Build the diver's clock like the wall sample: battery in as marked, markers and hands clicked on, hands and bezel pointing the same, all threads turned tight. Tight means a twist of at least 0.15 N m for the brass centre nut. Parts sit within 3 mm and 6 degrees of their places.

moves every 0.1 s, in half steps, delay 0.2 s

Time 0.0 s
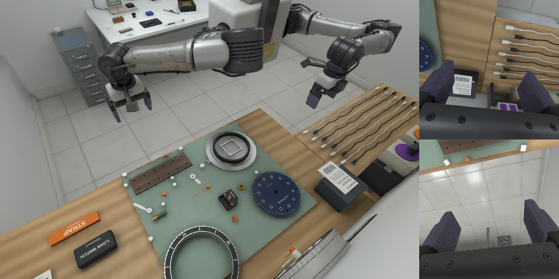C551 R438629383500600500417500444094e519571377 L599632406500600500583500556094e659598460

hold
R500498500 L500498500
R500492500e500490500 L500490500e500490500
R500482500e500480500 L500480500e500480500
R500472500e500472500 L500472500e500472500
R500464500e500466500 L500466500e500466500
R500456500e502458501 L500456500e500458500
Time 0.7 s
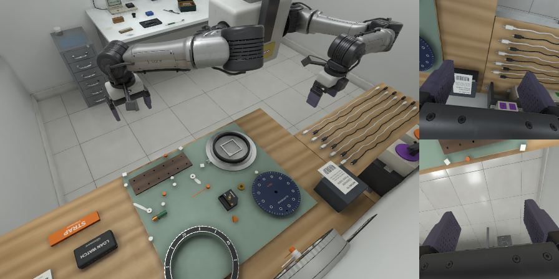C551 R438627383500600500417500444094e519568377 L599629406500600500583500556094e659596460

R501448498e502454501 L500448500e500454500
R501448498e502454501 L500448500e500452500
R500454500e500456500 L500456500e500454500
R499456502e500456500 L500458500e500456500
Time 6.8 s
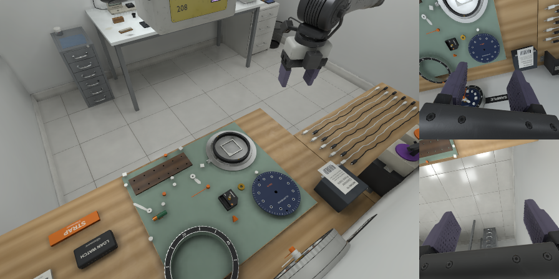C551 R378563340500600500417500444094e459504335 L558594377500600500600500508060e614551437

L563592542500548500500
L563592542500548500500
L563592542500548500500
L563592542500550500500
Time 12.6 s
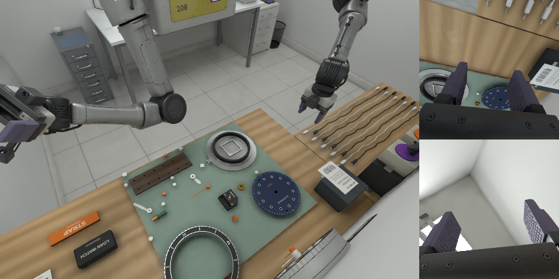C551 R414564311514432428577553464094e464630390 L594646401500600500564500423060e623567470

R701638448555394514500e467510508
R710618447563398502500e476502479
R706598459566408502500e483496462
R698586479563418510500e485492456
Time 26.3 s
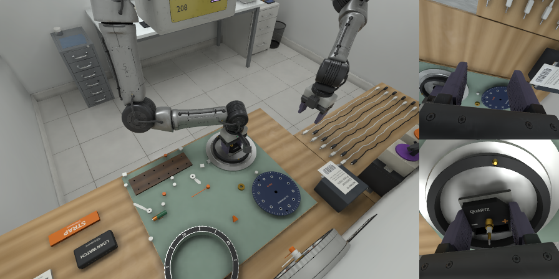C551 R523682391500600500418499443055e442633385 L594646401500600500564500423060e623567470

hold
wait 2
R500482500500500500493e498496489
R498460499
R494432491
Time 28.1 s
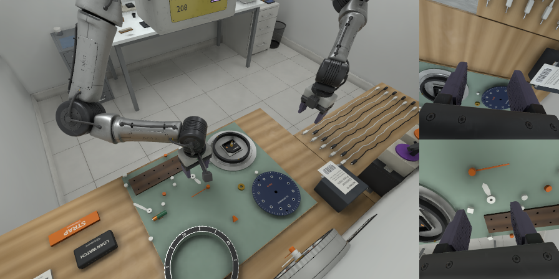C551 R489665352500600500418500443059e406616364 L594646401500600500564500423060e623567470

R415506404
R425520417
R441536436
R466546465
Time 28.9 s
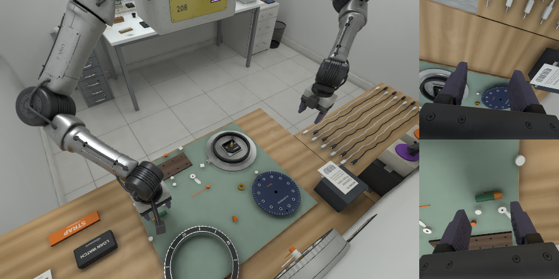C551 R460674319500600500418500443059e393605360 L594646401500600500564500423060e623567470

hold
hold
hold
R498514499
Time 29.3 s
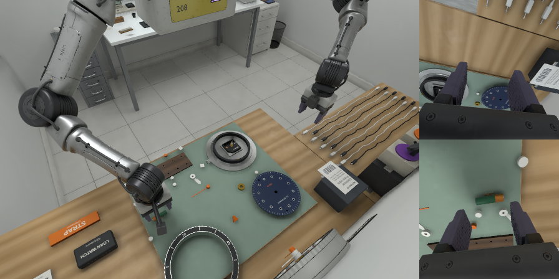C551 R460675320500600500418500443059e393605360 L594646401500600500564500423060e623567470

R498530499
R500536500
R500534500
R500530500
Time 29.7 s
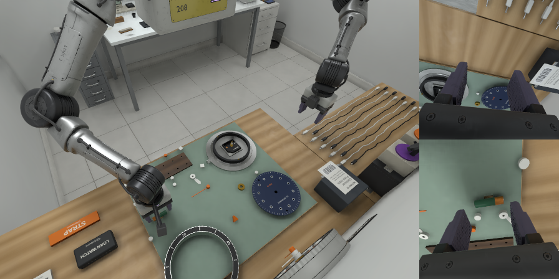C551 R460678319500600500418500443059e394606360 L594646401500600500564500423060e623567470

R500526500
R500516500
hold
hold
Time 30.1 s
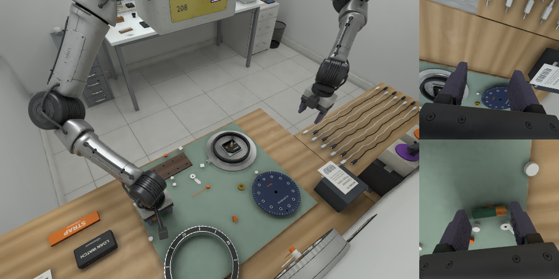C551 R460684320500600500418500443059e397609362 L594646401500600500564500423060e623567470

R500498500500500500460
R500500500500500500460
R500500500500500500460
hold
hold
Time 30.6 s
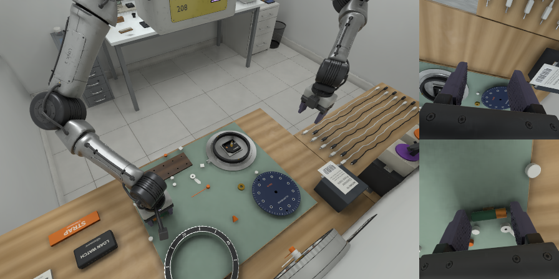C551 R460685319500600500418500443059e397609362 L594646401500600500564500423060e623567470

R500500500500500500460
R500500500500500500490
R500500500500500500490
R500500500500500500490
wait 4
R500484500
R500464500
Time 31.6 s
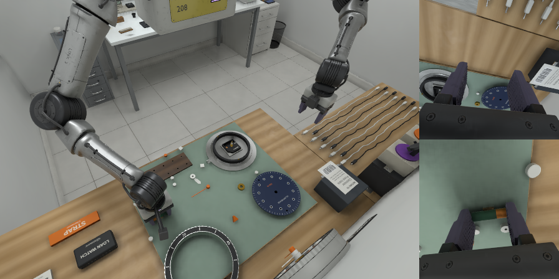C551 R460685319500600500418500443048e397609362 L594646401500600500564500423060e623567470

R500438500
R507420508e475466484
R529426534
R554448565
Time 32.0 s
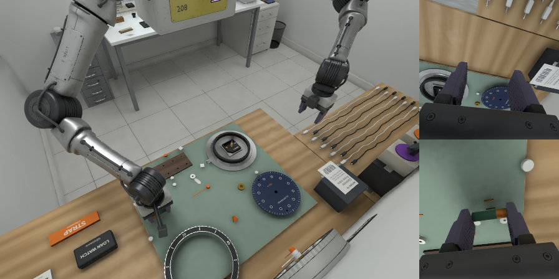C551 R460678320500600500418500443048e394607361 L594646401500600500564500423060e623567470

R573474589
R578492596
R578500593
R578500593
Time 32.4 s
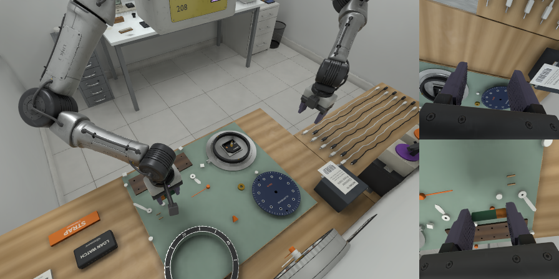C551 R470666331500600500418500443048e395606360 L594646401500600500564500423060e623567470

R578500593500500500500
R578500596
R577500595
R577500595
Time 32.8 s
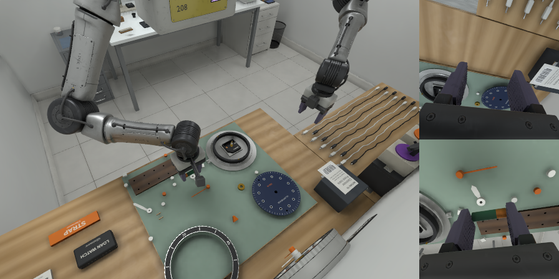C551 R486666352500600500418500443048e406616365 L594646401500600500564500423060e623567470

R576500592
R578500593
R578502593e583530539
R573508592e580526540
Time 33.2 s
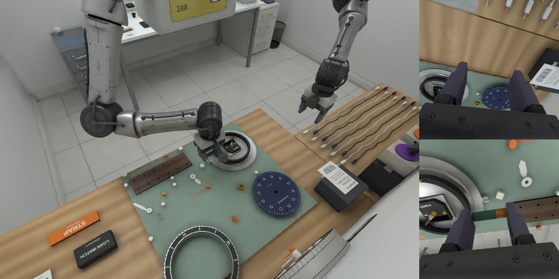C551 R503666372500600500418500443048e421625372 L594646401500600500564500423060e623567470

R563524577
R547540558
R524544531
R507538510
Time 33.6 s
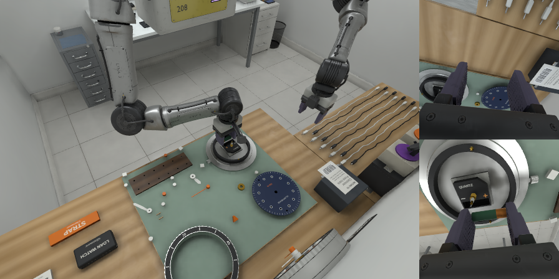C551 R518668390500600500418500443048e437631381 L594646401500600500564500423060e623568470

R498522499
hold
hold
hold
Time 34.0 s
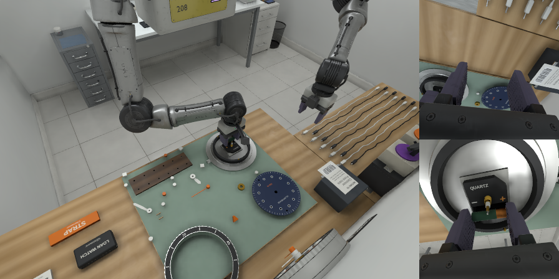C551 R521676395500600500418500443048e440633385 L594646401500600500564500423060e623567470

hold
R500504500
R500510500499502502500
R500512500
R500512500
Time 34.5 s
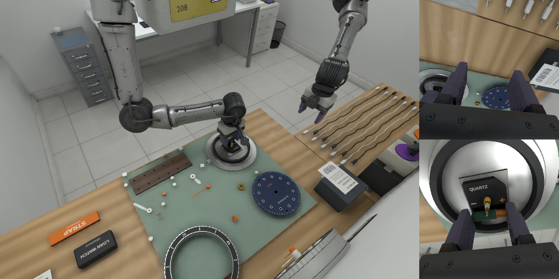C551 R521676394500600500418500443048e440633385 L594646401500600500564500423060e623567470

R500510500
R500510500
R500508500
R500506500
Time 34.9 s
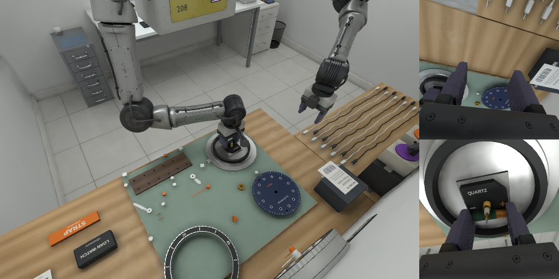C551 R521679394499600499417499444048e440633386 L594646401500600500564500423060e623567470

R500504500
hold
hold
hold
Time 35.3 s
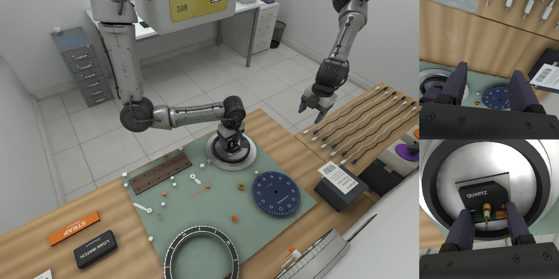C551 R521680394500600499417499444048e440633386 L594646401500600500564500423060e623567470

R500500500500500500510
R500500500500500500509
hold
hold
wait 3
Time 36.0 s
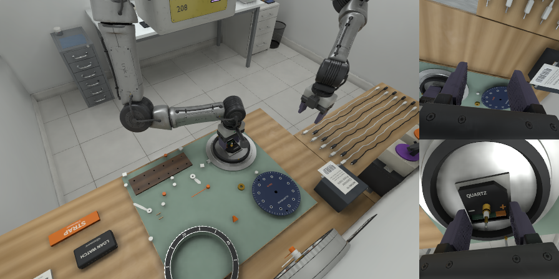C551 R521680394500600500417499444057e440633386 L594646401500600500564500423060e623567470

hold
R500484500 L497496490
R501466496500496500503 L496492479500502500500
R508450473500482500500 L490488463
R514444448500468500500 L487486448500504500500
R519456424500452500500 L484486431
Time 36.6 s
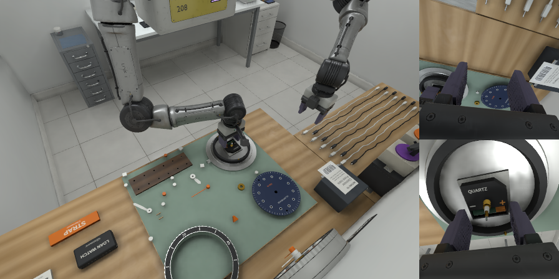C551 R521677394500600500418499443057e440633385 L593646399500600500563500423060e623567469

R521474411500442500500 L480488420500504500500
R522488404500438500500 L477494413500504500500
R523494402502436501500e521450426 L476500412500506500500
R525500404502436501500e523448432 L478520419
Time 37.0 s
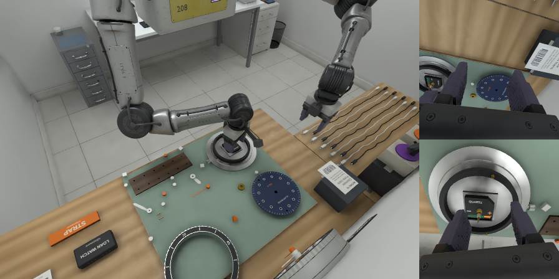C551 R525668380500600499440499420060e444626372 L590643386500600500561500421060e620568457

R523500405501436498500 L481542428500504500500
R522500407501436498500 L485564444
R523502405500436500500 L488578456500502500500
R526510405500436500500 L492584467498502499500e454544461
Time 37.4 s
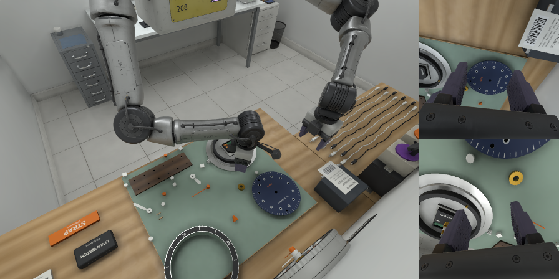C551 R530667360500600500483500401060e449616358 L586647368500600500559500419060e611572440

R524518408500438500500 L495584474e454542465
R519522414498442499500 L494574478498502499500
R518524426498448499500 L494560481500502500500
R514522445500462500500 L497542488
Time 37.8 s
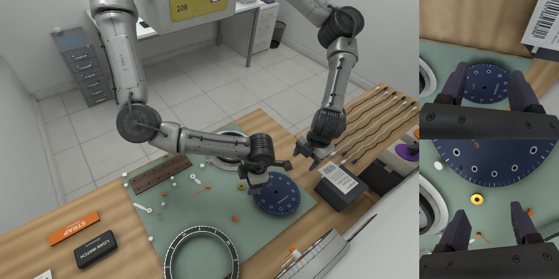C551 R535669342500600501524501403060e456607350 L584661361500600500558500418060e601581431

R511514466500476500500 L499528492
R505506484498488499500 L500516497
L498506499
R500502500
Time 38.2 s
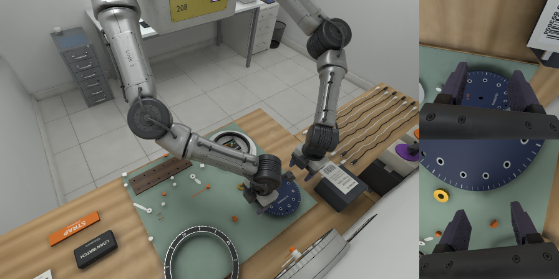C551 R538674327499600501554501416060e464603349 L583673357500600500557501418060e594587427

R502502501500500500500
R500500500
hold
hold
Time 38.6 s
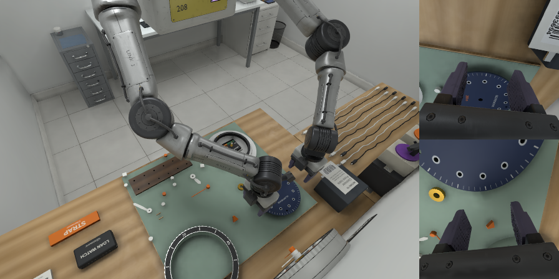C551 R539674326500600500557500418060e464603349 L583674357500600500557500418060e594588427

hold
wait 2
R500516500 L500516500
R500534500 L498534499
R500546503 L496548499
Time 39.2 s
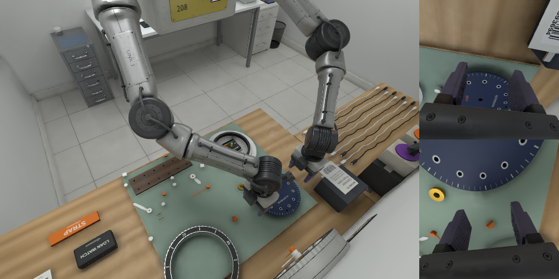C551 R538674326500600500557500418060e464603349 L583674357500600500557500418060e594588427

R502548504 L494548498498502499500
R506534505 L494532495
R511516506 L490516493
R512504507 L489504492
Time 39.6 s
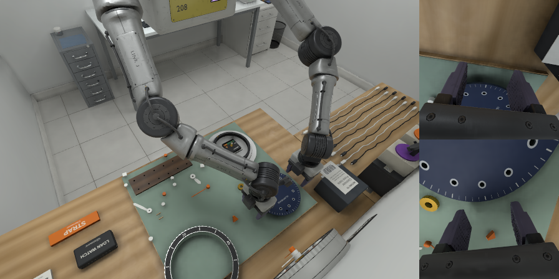C551 R539683326500600500557500418060e468605353 L582683356500600500557500418060e588593425

R511500506 L490502493
L494500498
hold
L494500498
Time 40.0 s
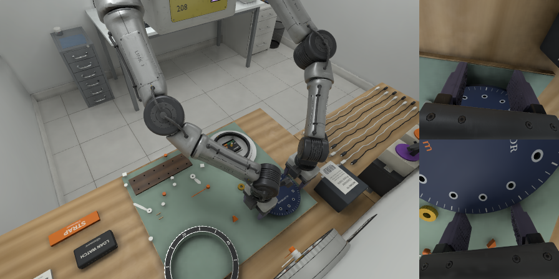C551 R540685327500600500557500418060e471605355 L581685355501600500556500417060e585595424

hold
R505496504 L494498498
R505486504 L494488498
R502476507 L493476500
R495468516 L486468509e534476511
R484466531 L475466524
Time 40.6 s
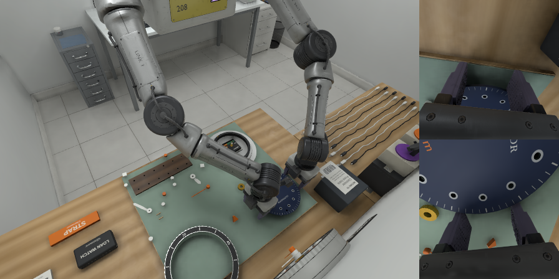C551 R540684328499600500557500418060e471605355 L580684355501600500556500417060e585594424

R474464545 L463464540
R468462553 L457462548
R465464556e439502484 L454462551
R464468558 L453466552500500503500
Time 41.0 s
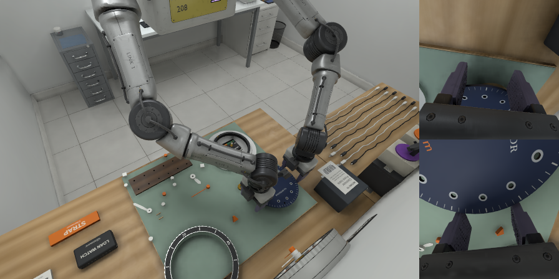C551 R537677333499600499557500418060e461606351 L577677360501600500556499417060e594589428

R459476564 L448476559
R452484574 L442486567
R449492579 L439492572e518500526
R447498580 L438496573
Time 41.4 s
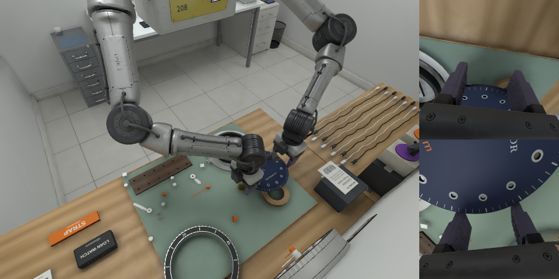C551 R528671344499600499557500418060e448607348 L568671372501600500556499417060e602586435

R450500580 L439498572
R449500582 L438500573
R447500580 L438500573
R451500576 L440500570
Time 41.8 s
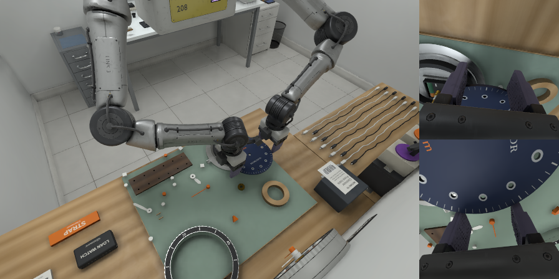C551 R516670359499600499557500418060e437610350 L557670387501600500556499417060e605587441

R460500563 L451500556
R474500545 L463500540
R488500526 L478498519e497504500
hold
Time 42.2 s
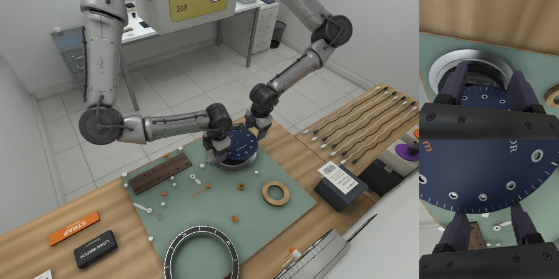C551 R505670374499600499557500418060e427613354 L546671402501600500556500417060e605592447

hold
hold
hold
R504506505 L493508500
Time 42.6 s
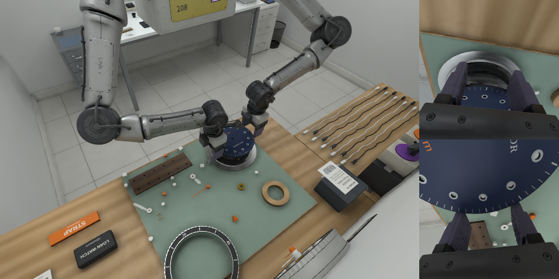C551 R503671377499600499557500418060e426614355 L544671404501600500556500417060e605592447

R504518508 L494518501
R504528508 L493528502
R504530505 L494530498
R505524504 L495524496
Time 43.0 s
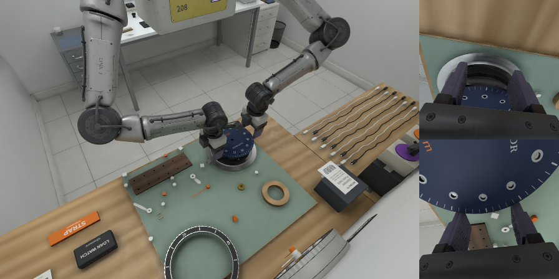C551 R503673377499600499557500418060e426614355 L543673405501600500556500417060e604593447

R505516504 L495518496
R505514504 L494514498
R505514504 L494512498
R505512504 L494512498
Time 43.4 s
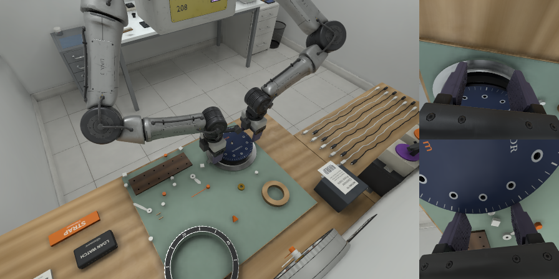C551 R503678377499600499557500418060e426616357 L543679405501600500556500417060e603596447

R504512505 L494512498
hold
hold
L494500498
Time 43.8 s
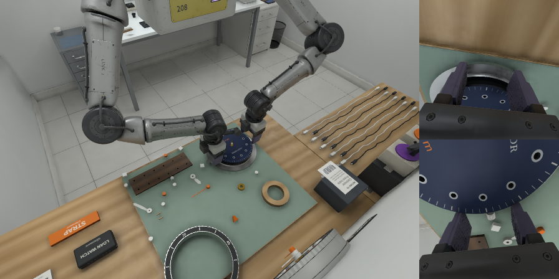C551 R503681377499600499557500418060e426617358 L543681405501600500556500417060e601597448

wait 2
R497498498 L502500501
R490498493 L510498507
R486498489 L514498511
R487500490 L514498508
R492500494 L509500504
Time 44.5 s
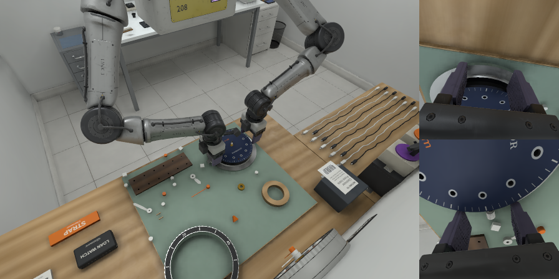C551 R502681376500600500557500418060e425616358 L544681405500600500556500417060e602597449

L503500502
hold
hold
R500490500 L500484500
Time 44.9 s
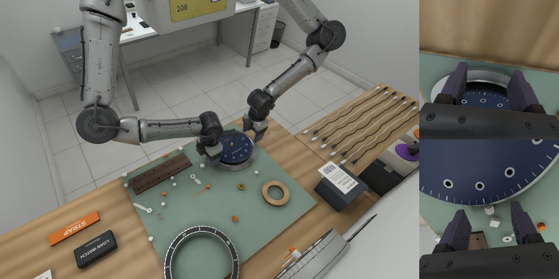C551 R501681375500600500557500418060e423615357 L546681406500600500556500417060e604596450

R501478498500498500476 L501466498
R512470487500490500500 L507446498e521468498
R528470473500480500500 L520434497e529458502
R547474458500468500500 L549434494500498500500e538448516
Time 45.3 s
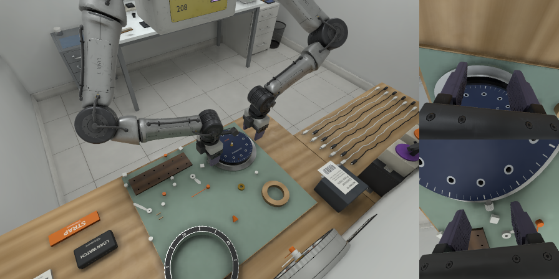C551 R501678375500600500558500419059e423615356 L546676406500600500556500417060e605595450

R558482449500458500500 L579440491500494500500
R566490442500454500500 L598446489500494500500
R567496440500452500500 L607450487502494501500
R567502440500452500500 L610450487502494501500
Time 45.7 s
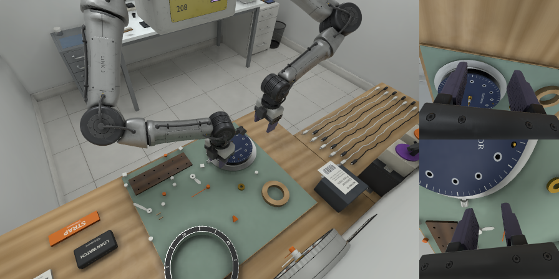C551 R511673365500600500577500436036e431611351 L558663405500600500558500419060e612584454

R563508442500454500500 L608450489500494500500
R553514452500460500500 L600452490500494500500
R542516461500468500500 L587460490
R529514472500476500500 L563470492501496498500
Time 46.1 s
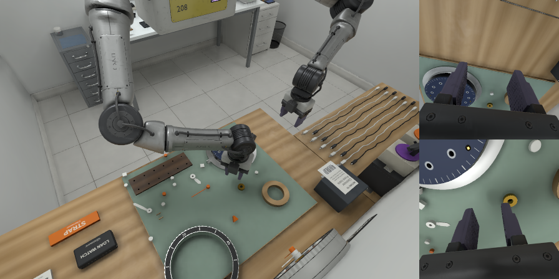C551 R525674353499600500594501465036e445606347 L581652403500600500562500421060e620572464

R519510482498484499500 L542480494
R509506492 L520490497
R502502497500498500500
hold
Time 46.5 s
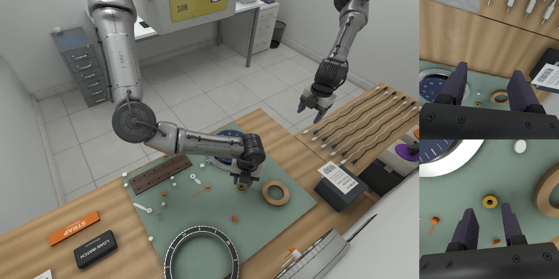C551 R531677348500600500598500480036e453604347 L594646401500600500564500423060e623566469

hold
R500516500
R499530502
R498536503
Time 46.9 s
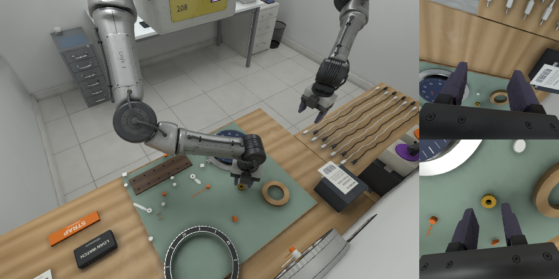C551 R531677348500600500598500481036e454604347 L594646401500600501564500423060e623566470

R499534502498500499500
R500532500
R500526500
R500514500
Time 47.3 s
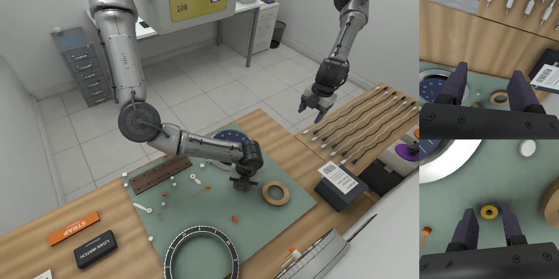C551 R531684348500600500598500481036e455607350 L594646401500600501564500423060e623566470

hold
R500500500
R500500500500500500464
hold
hold
